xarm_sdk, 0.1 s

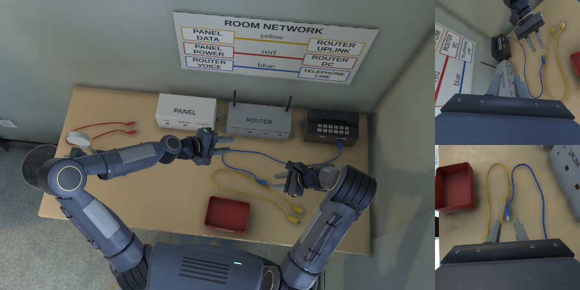R 442 -176 59, 10 61 -79, 99 -16 0, 29. L 483 6 251, 39 -76 -53, -66 17 -73, 29. Base. Camera -26 -39 1471, 38 6 -92, 13 -99 -1
right.set_servo_cartesian([442.1, -175.5, 59.4, -180.0, -38.1, 80.9])
right.set_gripper_position(222)
left.set_servo_cartesian([483.0, 5.6, 250.9, -125.8, -26.0, -135.5])
left.set_gripper_position(222)
base.move(0.0, 0.0, 0.0)

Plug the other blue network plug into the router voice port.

right.set_servo_cartesian([441.4, -175.0, 58.1, -180.1, -38.0, 80.9])
left.set_servo_cartesian([482.9, 5.7, 251.0, -125.8, -26.0, -135.5])
base.move(0.0, -0.1, 0.0)
